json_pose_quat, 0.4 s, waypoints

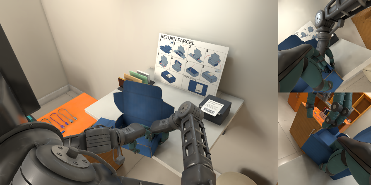R 479 -90 841, 1 11 -99, -43 90 10, 2, tips 18 41 123, 23 60 125, 4 57 121, -12 55 120. L 381 -92 919, 33 -2 -95, -94 8 -33, 47, tips 15 -16 124, 21 -78 125, 4 -78 125, -12 -79 121. Base. Camera 30 -448 1525, 58 57 -58, 66 -74 -8
{"right": {"position": [0.479, -0.090, 0.841], "rotation": [0.018, -0.221, 0.974, 0.053], "gripper": 0.002, "thumb": [0.018, 0.041, 0.123], "index": [0.023, 0.060, 0.125], "middle": [0.004, 0.057, 0.121], "ring": [-0.012, 0.055, 0.120]}, "left": {"position": [0.381, -0.092, 0.919], "rotation": [0.115, -0.669, 0.724, -0.118], "gripper": 0.047, "thumb": [0.015, -0.016, 0.124], "index": [0.021, -0.078, 0.125], "middle": [0.004, -0.078, 0.125], "ring": [-0.012, -0.079, 0.121]}, "base": [0.000, 0.000, 0.000]}

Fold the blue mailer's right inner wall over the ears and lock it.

{"right": {"position": [0.481, -0.091, 0.839], "rotation": [0.020, -0.292, 0.955, 0.046], "gripper": 0.000, "thumb": [0.012, 0.073, 0.105], "index": [0.020, 0.040, 0.116], "middle": [0.005, 0.046, 0.115], "ring": [-0.012, 0.052, 0.119]}, "left": {"position": [0.387, -0.100, 0.914], "rotation": [0.126, -0.702, 0.691, -0.120], "middle": [0.004, -0.078, 0.126], "ring": [-0.012, -0.078, 0.121]}}
